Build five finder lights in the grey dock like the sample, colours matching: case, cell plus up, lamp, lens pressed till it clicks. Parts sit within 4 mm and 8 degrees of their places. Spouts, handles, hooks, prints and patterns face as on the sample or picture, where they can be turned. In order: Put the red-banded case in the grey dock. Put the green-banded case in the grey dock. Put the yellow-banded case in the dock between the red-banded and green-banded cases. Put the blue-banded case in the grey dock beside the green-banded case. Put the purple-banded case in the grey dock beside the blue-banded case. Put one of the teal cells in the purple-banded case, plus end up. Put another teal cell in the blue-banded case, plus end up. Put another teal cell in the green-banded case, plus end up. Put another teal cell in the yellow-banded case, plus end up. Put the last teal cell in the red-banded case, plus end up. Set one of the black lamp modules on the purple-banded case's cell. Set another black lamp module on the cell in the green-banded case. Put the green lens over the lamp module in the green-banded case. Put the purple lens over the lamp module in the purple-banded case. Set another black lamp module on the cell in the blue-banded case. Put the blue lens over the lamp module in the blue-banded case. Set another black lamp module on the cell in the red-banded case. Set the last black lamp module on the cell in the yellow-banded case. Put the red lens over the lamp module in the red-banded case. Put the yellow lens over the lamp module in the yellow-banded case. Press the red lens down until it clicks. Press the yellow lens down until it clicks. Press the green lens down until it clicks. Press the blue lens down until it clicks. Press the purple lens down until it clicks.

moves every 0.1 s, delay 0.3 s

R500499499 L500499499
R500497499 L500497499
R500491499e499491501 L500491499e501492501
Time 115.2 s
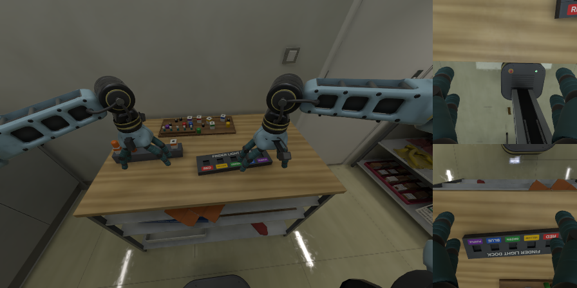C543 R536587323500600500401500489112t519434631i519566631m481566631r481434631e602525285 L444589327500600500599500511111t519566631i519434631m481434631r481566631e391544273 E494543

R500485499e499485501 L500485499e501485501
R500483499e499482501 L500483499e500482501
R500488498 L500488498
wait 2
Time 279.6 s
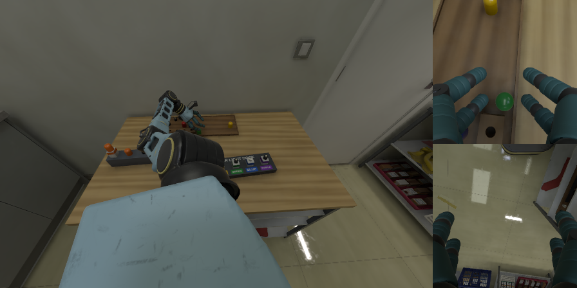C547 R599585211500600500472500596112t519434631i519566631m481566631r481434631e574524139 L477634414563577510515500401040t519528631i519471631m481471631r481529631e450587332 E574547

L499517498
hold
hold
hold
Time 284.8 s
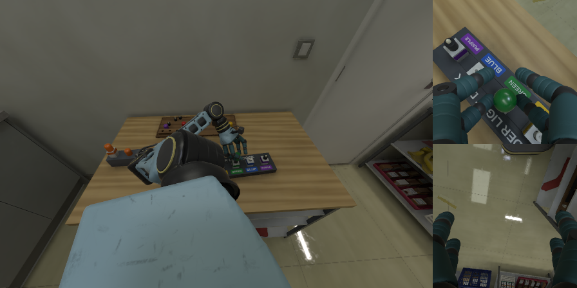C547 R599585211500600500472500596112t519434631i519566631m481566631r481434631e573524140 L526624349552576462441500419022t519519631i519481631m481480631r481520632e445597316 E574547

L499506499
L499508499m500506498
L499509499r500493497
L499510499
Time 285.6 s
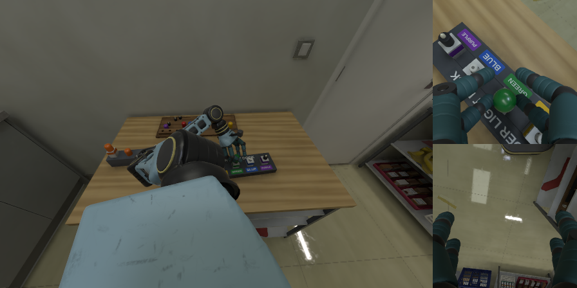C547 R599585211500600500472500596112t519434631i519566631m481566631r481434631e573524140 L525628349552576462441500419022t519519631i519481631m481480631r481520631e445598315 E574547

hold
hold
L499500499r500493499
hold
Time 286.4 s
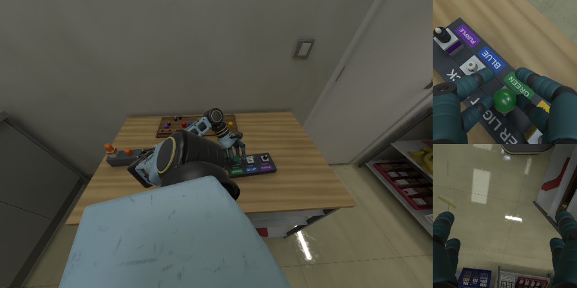C547 R599585211500600500472500596112t519434631i519566631m481566631r481434631e573524140 L525631349552576462441500419022t519519631i519481631m481480631r481520631e445598314 E574547

Lm500495501r500505501
hold
hold
hold
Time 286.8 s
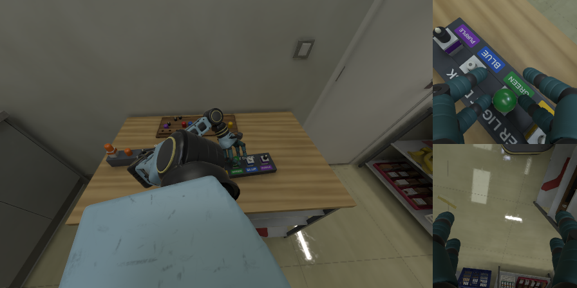C547 R599585211500600500472500596112t519434631i519566631m481566631r481434631e573524140 L525631349552576462441500419039t519528631i519472631m481475630r481525630e445598314 E574547

L495493503500498500500
L490487507500496501500
L480485514500490501500
L472487519499484502500
L465490524499480502500
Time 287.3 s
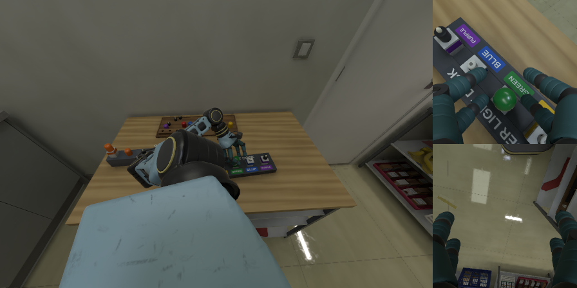C547 R599585211500600500472500596112t519434631i519566631m481566631r481434631e573524140 L525630350552577463442500419040t519528631i519472631m481472631r481528631e445598314 E574547

L462492527499478503500
L461494529499477503500
L461496529499476503500
L461497529499476503500
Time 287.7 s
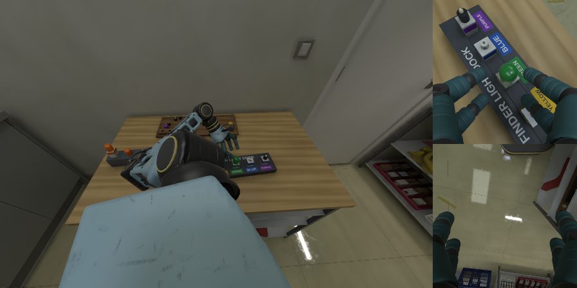C547 R599585211500600500472500596112t519434631i519566631m481566631r481434631e573524140 L516626356557577471457498410040t519528631i519472631m481472631r481528631e442597311 E574547

L460497529499477503500
L460497529499477503500
L460498529500477503500
L460498529500476503500
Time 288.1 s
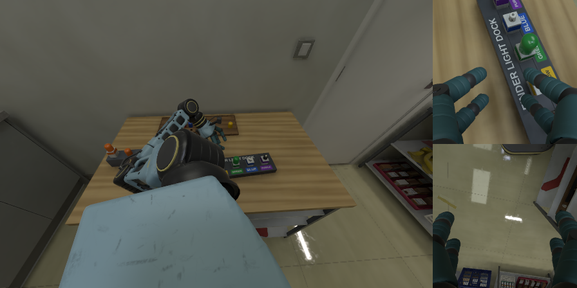C547 R599585211500600500472500596112t519434631i519566631m481566631r481434631e573524140 L503624367560579486483496402040t519528631i519471631m481472631r481528631e440596306 E574547

L460499529500476503500
L460499529499477503500
L460500529499477503500
L460500529499477503500
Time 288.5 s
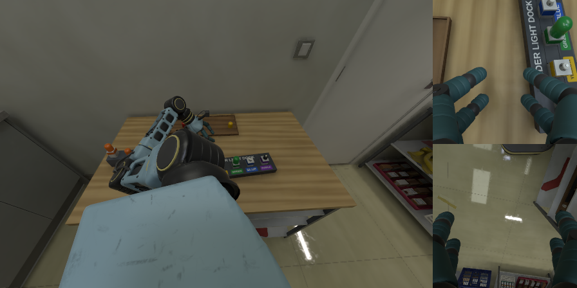C547 R599585211500600500472500596112t519434631i519566631m481566631r481434631e574524140 L490624377559581501510494401040t519528631i519471631m481472631r481528631e438595304 E574547

L460500529500476503500e495493502
L460501529500476503500
L460501529500476503500
L460501529499477503500
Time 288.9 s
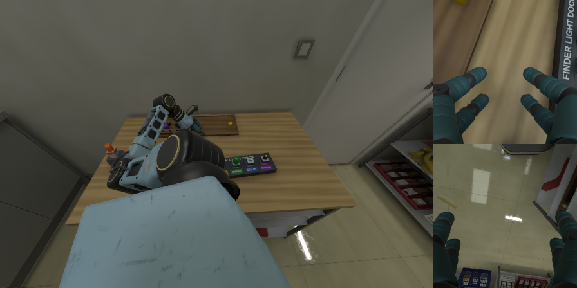C547 R599585211500600500472500596112t519434631i519566631m481566631r481434631e574524140 L476624387555582515536493407040t519528631i519471631m481472631r481528631e437594304 E574547

L460502529499477503500
L459503529499477503500
L459503529500476504500
L459503529500476504500
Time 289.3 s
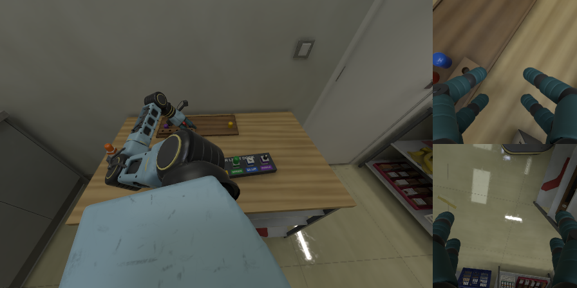C547 R599585211500600500472500596112t519434631i519566631m481566631r481434631e574524140 L463624397547584528559493420040t519528631i519471631m481472631r481528631e436591306 E574547

L460503529500476504500
L460504529500476503500
L460505528499476503500
L460507528499477503500
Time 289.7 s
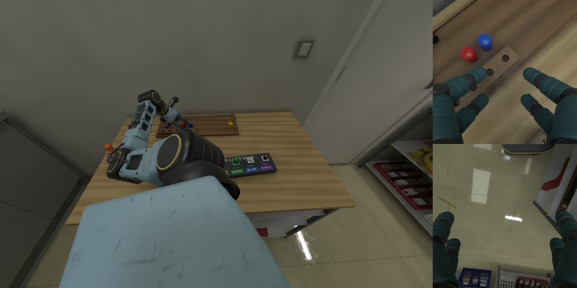C547 R599585211500600500472500596112t519434631i519566631m481566631r481434631e574524140 L449626407535586537579495439040t519528631i519471631m481472631r481528631e436589311 E574547

L460508528499477504500
L461510527500477504500
L464512525500478504500
L472514520500482503500
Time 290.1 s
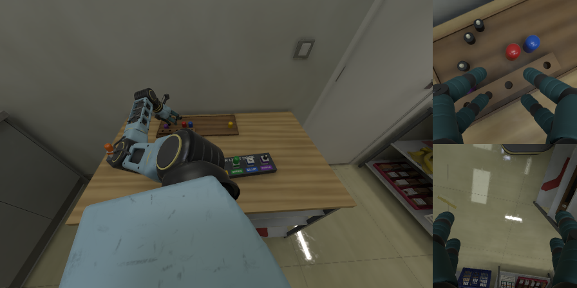C547 R599585211500600500472500596112t519434631i519566631m481566631r481434631e574524140 L435628417522587543592496462040t519528631i519471631m481472631r481528631e437586317 E574547

L480514514500487503500
L489510507500492502500
L495505503
hold
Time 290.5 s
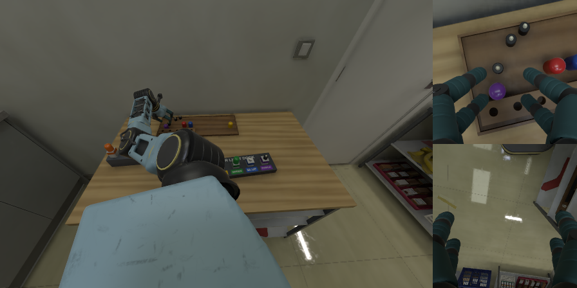C547 R599585211500600500472500596112t519434631i519566631m481566631r481434631e574524139 L424632425509588546599499484040t519528631i519471631m481472631r481528631e440583325 E574547

hold
hold
L500508500
L501517500
L501524499
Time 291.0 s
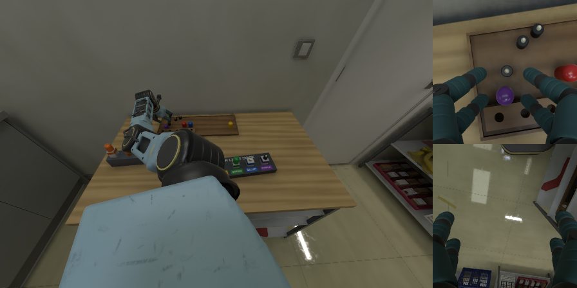C547 R600585211500600500472500596112t519434631i519566631m481566631r481434631e574524139 L422634426505588546599500489040t519528631i519471631m481472631r481528631e442582328 E574547

L500525499
L500517499
L500509499
hold
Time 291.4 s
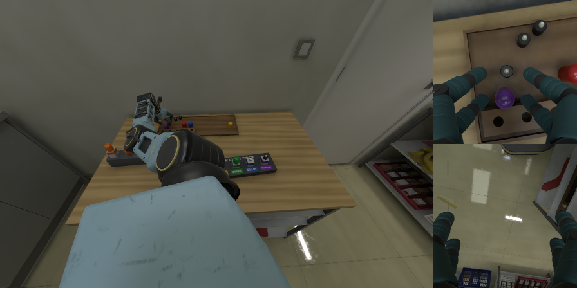C547 R600585211500600500472500596112t519434631i519566631m481566631r481434631e574524139 L422639427505588546599500489040t519528631i519471631m481472631r481528631e443583329 E574547

hold
hold
L499499498t500495500i500505500m500505500r500495500
L498499498
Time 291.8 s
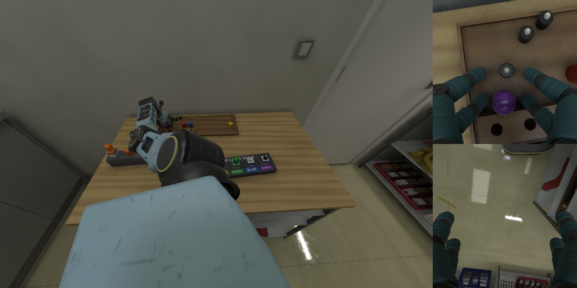C547 R600585211500600500472500596112t519434631i519566631m481566631r481434631e574524139 L422643427505588547599500489040t519528631i519471631m481472631r481528631e445584330 E574547

Lt500495500i500505500m500505500r500495500
L499499498t500495500i500505500m500505500r500495500
Lt500499500i500501500m500501500r500499500
Lt500494499i500509498m500509498r500491498
Lt500498500i500503500m500502500r500498500
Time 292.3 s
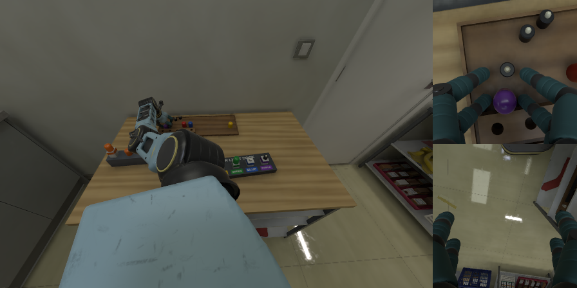C547 R600585211500600500472500596112t519434631i519566631m481566631r481434631e574524139 L422643426505588546599500489031t519524631i519476631m481476631r481524631e445584330 E574547

Lt500495499i500507498m500507498r500492498
Lt500501500i500499501m500501500r500499500
hold
Lr500499500
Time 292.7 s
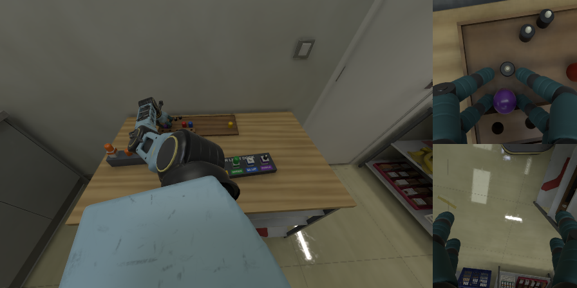C547 R600585211500600500472500596112t519434631i519566631m481566631r481434631e574524139 L422643426505588546599500489021t519519631i519482630m481480631r481521631e445584329 E574547

Lm500502500
Lr500498500
hold
L500493499m500503500r500497500
L500483499
L505471496500501500500
L516461491500503500500r500497499
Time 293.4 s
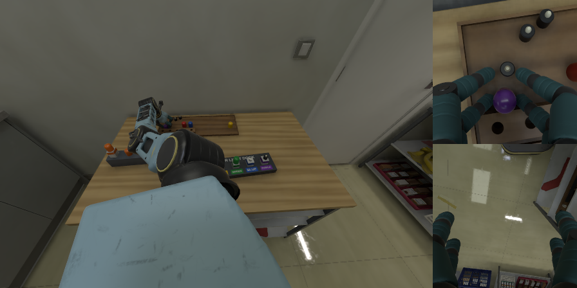C547 R600585211500600500472500596112t519434631i519566631m481566631r481434631e574524139 L422643426505588546599500489022t519520631i519481631m481479631r481521631e445584329 E574547

L530459484500504500500m500503499
L543464478500505500500m500504499r500496499e490514472
L552472473500506499500
L558478471500507499500r500496499
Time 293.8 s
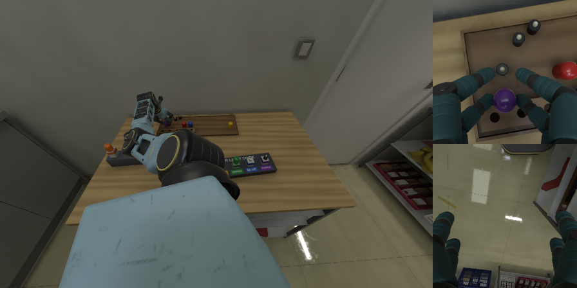C547 R600585211500600500472500596112t519434631i519566631m481566631r481434631e574524139 L425634425506588546599500488022t519520631i519481631m481479632r481521632e442584326 E574547

L560483470500507499500
L561486470500507499500
L561488470500507499500r500496498
L561490469499507499500m500505498
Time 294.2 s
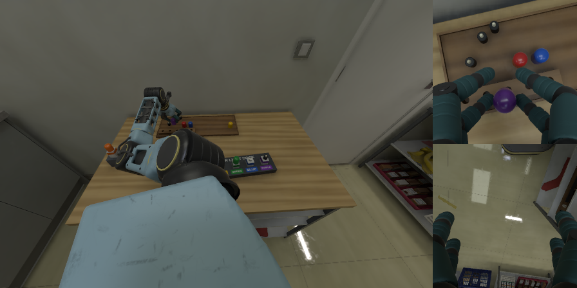C547 R599585211500600500472500596112t519434631i519566631m481566631r481434631e574524140 L441625417508588546598501481022t519520631i519481631m481479632r481520632e439589317 E574547

L562491469499507499500r500496498
L562493469499507499500e503507493
L562494469499507499500r500495499e503506496
L561495469499507499500e504505499
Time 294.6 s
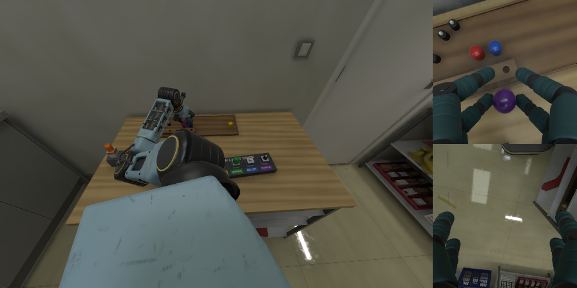C547 R599585211500600500472500596112t519434631i519566631m481566631r481434631e574524140 L462621407511588546597501474022t519520631i519481631m481480631r481520631e439593311 E574547

L561495469499507499500e506506503
L562495470500507499500m500505499e508505506
L562496470500508499500e509505510
L562497469500508499500r500494499e511504513
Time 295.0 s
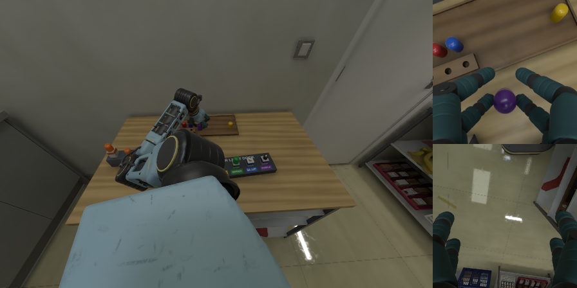C547 R599585211500600500472500596112t519434631i519566631m481566631r481434631e574524140 L482619397515588545594501467022t519520631i519481631m481480631r481520631e440595309 E574547

L562498469499507499500e513504517
L562498469499507499500e515503521
L561499469499507499500e518502525
L561500469500507499500m500506498e521501527
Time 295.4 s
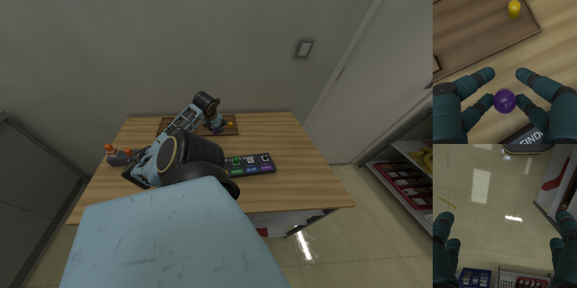C547 R599585211500600500472500596112t519434631i519566631m481566631r481434631e573524140 L502618388518588544592501460022t519520631i519481631m481480631r481520631e442597312 E574547

L561500469500507499500e524500530
L561501469500507499500e528498532
L561502469499507499500r500494498
L561503470499507499500
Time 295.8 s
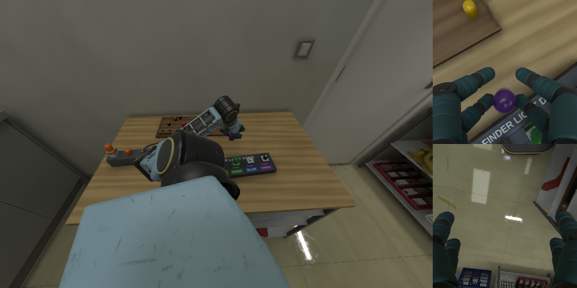C547 R599585211500600500472500596112t519434631i519566631m481566631r481434631e573524140 L523618378521588542588501453022t519520631i519481631m481480631r481520631e448597319 E574547

L560504470500507499500
L558507471500507499500
L550510475500506499500r500494498e537495522
L538513481499505499500m500507498
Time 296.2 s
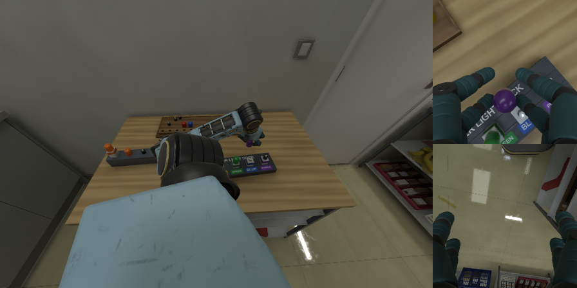C547 R599585211500600500472500596112t519434631i519566631m481566631r481434631e573524140 L543619368524588540585501447022t519520631i519481631m481480631r481520631e458597330 E574547

L523512488
L511508494
L504503497500501499500r500493498
hold
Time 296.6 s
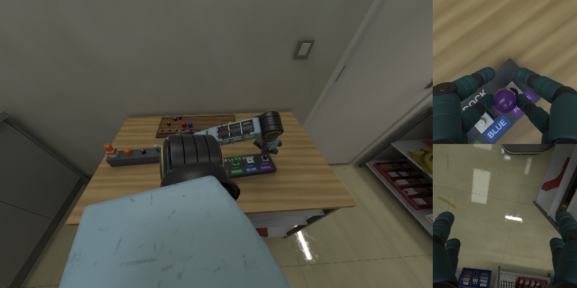C547 R599585211500600500472500596112t519434631i519566631m481566631r481434631e573524140 L559622360527588538581501442022t519520631i519481631m481480631r481520631e470595338 E574547

hold
hold
L499501500
L498502500
L498504499
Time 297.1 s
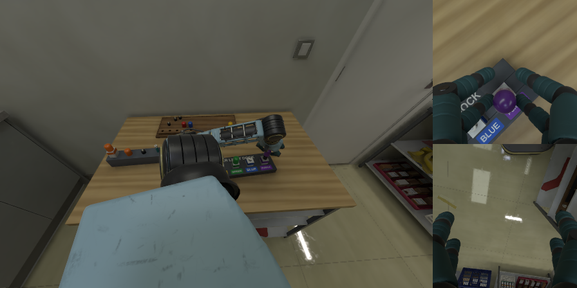C547 R599585211500600500472500596112t519434631i519566631m481566631r481434631e573524139 L561624359528588538581500441022t519520631i519481631m481480631r481520631e472596338 E574547

L498505499
L499507499m500508498
L499508499
L499509499
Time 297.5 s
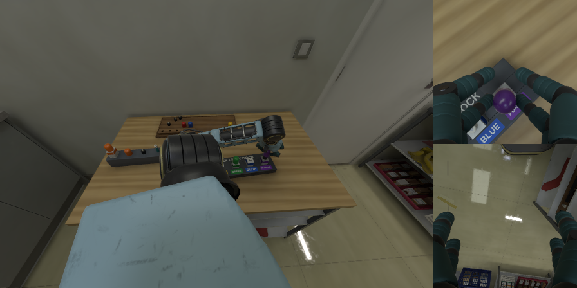C547 R599585211500600500472500596112t519434631i519566631m481566631r481434631e573524139 L561625359528588538581500441022t519520631i519481631m481480631r481520631e472596338 E574547

L499510499
L499510499
L499510500
hold
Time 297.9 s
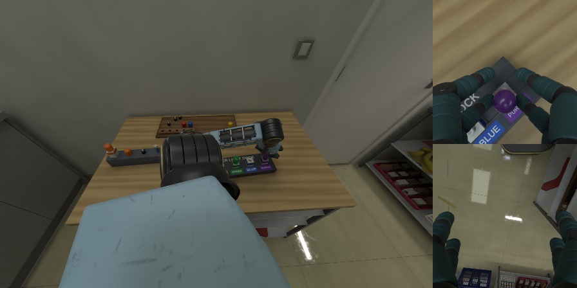C547 R599585211500600500472500596112t519434631i519566631m481566631r481434631e573524139 L561628359528588538581500441022t519520631i519481631m481480631r481520631e471597337 E574547

hold
Lr500492498
hold
hold
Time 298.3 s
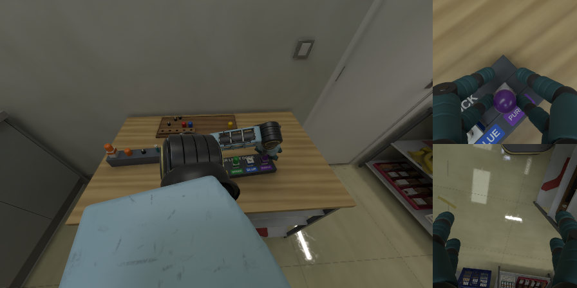C547 R599585211500600500472500596112t519434631i519566631m481566631r481434631e573524139 L561631359528588538581500441022t519520631i519481631m481480631r481520631e470597336 E574547

Lt500509500i500490500m500498499r500502499
Lm500496499r500504499
Li500492500m500495499r500505499
Lm500494500r500506500
Lm500495501
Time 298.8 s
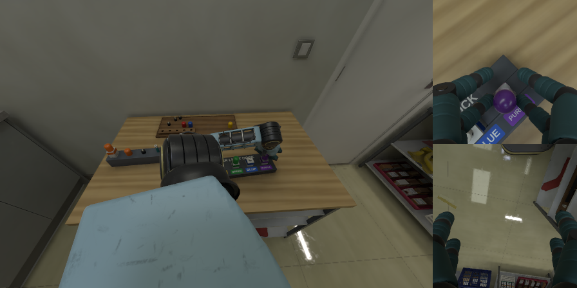C547 R599585211500600500472500596112t519434631i519566631m481566631r481434631e573524140 L561631359528588538581500441030t519524631i519477631m481479631r481521631e470598336 E574547

Lm500496501r500504501
hold
hold
L499492499
L499485499
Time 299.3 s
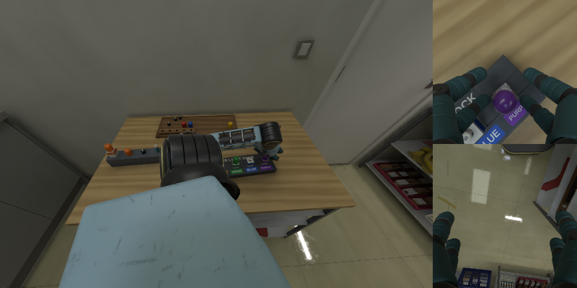C547 R599585211500600500472500596112t519434631i519566631m481566631r481434631e573524140 L561631359528588538581500441040t519529631i519471631m481472631r481528631e470598336 E574547

L500479499
L500479499e505494507
L499485499
hold
L499497500
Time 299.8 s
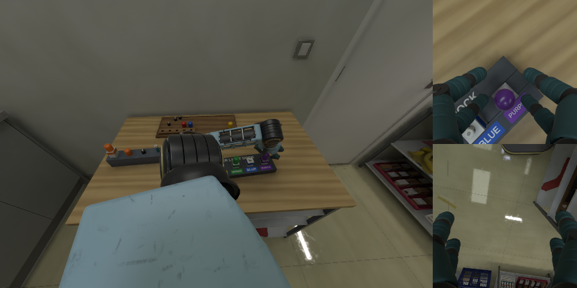C547 R599585211500600500472500596112t519434631i519566631m481566631r481434631e573524139 L561628359528588538581500441040t519529631i519471631m481472631r481528631e471597337 E574547

hold
hold
hold
L492493503t500499500i500504499m500504499r500496499
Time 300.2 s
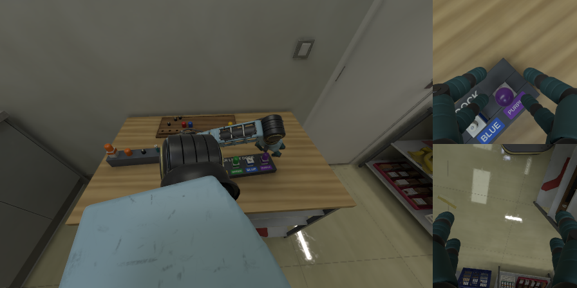C547 R599585211500600500472500596112t519434631i519566631m481566631r481434631e573524139 L561624359528588538581500441040t519529631i519471631m481472631r481528631e472596338 E574547

L483487508501499500500t500491498i500515496m500515496r500485496
L468484516501497500500t500498500i500504499m500504499r500496499
L454486524502495499500t500490498i500514496m500514496r500486496
L444490530502494499500t500501501i500496502m500496502r500504502
L439492533503493499500t500501501m500495502
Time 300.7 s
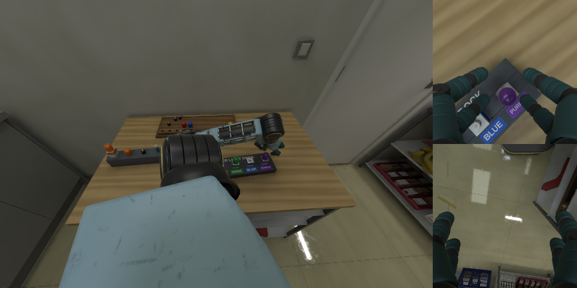C547 R599585211500600500472500596112t519434631i519566631m481566631r481434631e573524139 L559622360528588538581500441034t519526630i519476630m481476630r481524630e470595338 E574547

L437494534503493500500
L437496534503492500500e465501468
L437497534504492500500e469499469
L437498535504493500500e473498470
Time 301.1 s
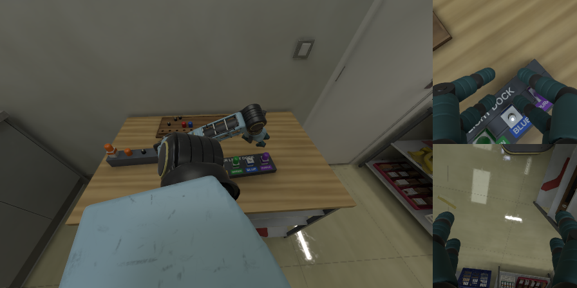C547 R599585211500600500472500596112t519434631i519566631m481566631r481434631e573524139 L543618369527587541584499446026t519523630i519480630m481480630r481520630e458596330 E574547

L436498535504493500500e478498471
L436499534503493500500e482498473
L436500534503492500500e485498477
L437501534503493500500e487497481
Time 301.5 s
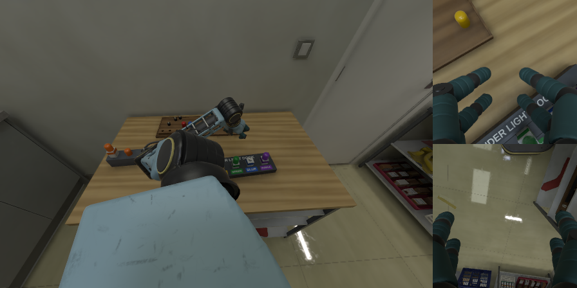C547 R599585211500600500472500596112t519434631i519566631m481566631r481434631e573524140 L523617381524586546588500453031t519524631i519476631m481476631r481524631e447597319 E574547

L437502534503493500500e489497485
L437502534503493499500e491497488
L437502534503493499500e493497492
L437503533503492499500e495496495
